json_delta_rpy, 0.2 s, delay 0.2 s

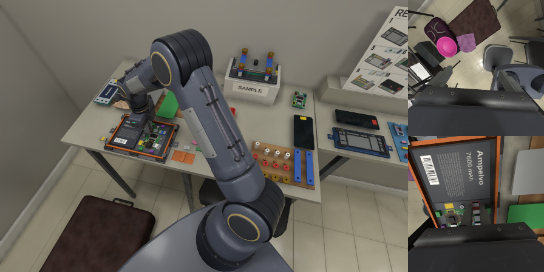R 549 -144 26, -1 0 -100, 64 -77 -1, 15. L 276 406 365, 0 0 -100, 0 -100 0, 110. Base. Head -36 56. Camera 31 -41 674, 45 -33 -83, -59 -81 0

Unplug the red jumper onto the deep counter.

{"right": {"position": {"x": -2.1, "y": -0.5, "z": 7.5}, "rotation": {"roll": -0.1, "pitch": 0.0, "yaw": 0.1}, "grip": 0.00}}
